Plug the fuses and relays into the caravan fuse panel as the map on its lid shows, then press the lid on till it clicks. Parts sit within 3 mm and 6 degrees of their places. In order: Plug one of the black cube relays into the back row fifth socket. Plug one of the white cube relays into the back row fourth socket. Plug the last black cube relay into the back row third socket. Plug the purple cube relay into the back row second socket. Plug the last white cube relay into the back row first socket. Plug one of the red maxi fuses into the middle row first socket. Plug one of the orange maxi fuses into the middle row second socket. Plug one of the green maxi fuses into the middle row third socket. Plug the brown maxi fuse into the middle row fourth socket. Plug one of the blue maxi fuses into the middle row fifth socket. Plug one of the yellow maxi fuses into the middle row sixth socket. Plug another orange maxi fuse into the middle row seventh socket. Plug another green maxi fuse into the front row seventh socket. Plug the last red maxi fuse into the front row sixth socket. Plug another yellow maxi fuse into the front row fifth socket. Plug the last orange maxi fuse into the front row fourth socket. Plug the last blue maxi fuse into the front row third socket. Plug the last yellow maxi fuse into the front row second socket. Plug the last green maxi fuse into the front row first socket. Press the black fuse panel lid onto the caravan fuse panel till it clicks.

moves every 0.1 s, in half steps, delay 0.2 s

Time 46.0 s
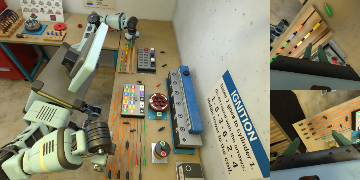C554 R480664289501600499518500598110e409634274 L508711522501600500589499546022e434667538

L425518503501564502500
L445520502498548501500
L470520500498526501500
L491514500
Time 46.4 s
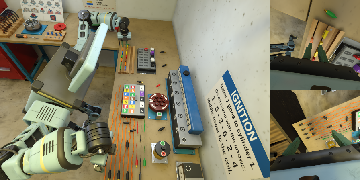C554 R480664289501600500518500598110e409634273 L492714522500600500600500503022e417660536

L498504501501502502500
hold
hold
L499510498
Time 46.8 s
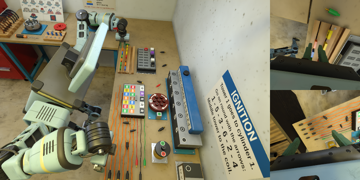C554 R480664289501600499518500598110e409634273 L490716522500600500600500495022e414660536

L499520498
L500526500
L500528500
L500520500
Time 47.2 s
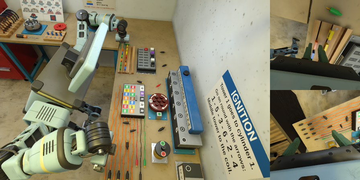C554 R480664289501600499518500598110e409634273 L489719522500600500600500495022e414660536

L500510500500500500478
hold
hold
hold
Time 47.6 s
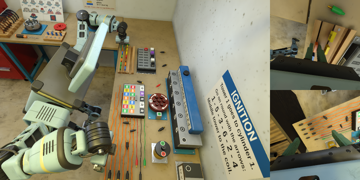C554 R480664289501600499518500598110e409634274 L489722522500600500600500495009e414660536

L500498500
L500484500
L504466498500498500500
L518442495500486500500
L537428492500468500500
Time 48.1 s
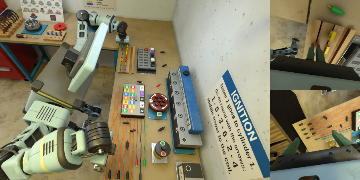C554 R480664289501600499518500598110e409634274 L490721522500600500600500495008e414660536

L560444489500448500500
L578474486500432500500
L581494487500432500500
L572498487499438498500e573508493
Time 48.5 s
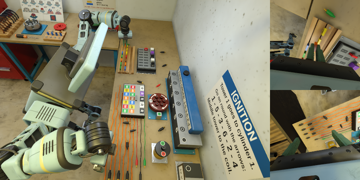C554 R480664289501600499518500598110e409634274 L497708521500600500598500518008e422660537

L566498488499442498500e563496487
L564498489499444498500e559488483
L569500489500442500500
L572502487502440499500
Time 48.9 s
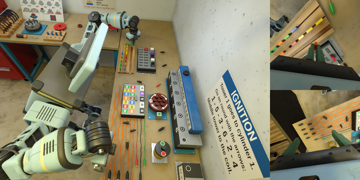C554 R480664289501600499518501598110e409634274 L515707518499600500575501566008e442661534

L576502485501436497500
L585508485499428498500
L586516484499426498500
L562528488501450497500
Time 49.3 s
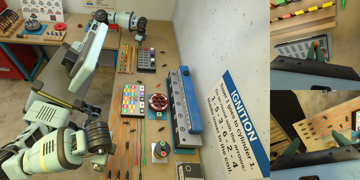C554 R480664289501600499518501598110e409634274 L529707516499600500543500590008e453653527

L529534496501476497500
L507530501
L501522502500498500500
L498512501
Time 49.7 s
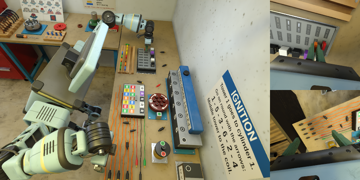C554 R481664289501600499518500598110e409634274 L542713513500600500506500600008e465650519

hold
hold
L500506500
L500516500
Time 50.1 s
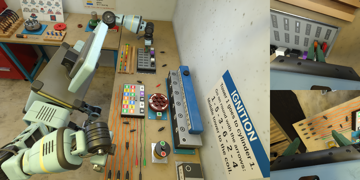C554 R480664289501600499518500598110e409634274 L542715513500600500505500600008e465651519

L500528500
L500536500
L500540500
L501538502
